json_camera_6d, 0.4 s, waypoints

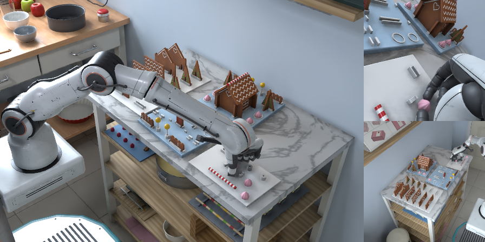R 181 158 1486, 1 77 63, 34 -60 73, 8, tips 24 44 154, 25 86 156, 9 61 99, -14 57 88, -30 57 79. Base. Camera 1031, 1 -79 -61
{"arm": {"position": [0.181, 0.158, 1.486], "rotation": [-0.940, -0.212, 0.267, 0.341, -0.597, 0.726], "gripper": 0.008, "thumb": [0.024, 0.044, 0.154], "index": [0.025, 0.086, 0.156], "middle": [0.009, 0.061, 0.099], "ring": [-0.014, 0.057, 0.088], "little": [-0.030, 0.057, 0.079]}, "base": [0.000, 0.000, 0.000]}

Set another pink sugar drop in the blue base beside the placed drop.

{"arm": {"position": [0.181, 0.148, 1.480], "rotation": [-0.940, -0.211, 0.267, 0.341, -0.597, 0.726], "gripper": 0.000, "thumb": [0.024, 0.047, 0.153], "index": [0.025, 0.082, 0.155], "middle": [0.009, 0.061, 0.094], "ring": [-0.014, 0.059, 0.083], "little": [-0.030, 0.058, 0.075]}, "base": [0.000, 0.000, 0.000]}
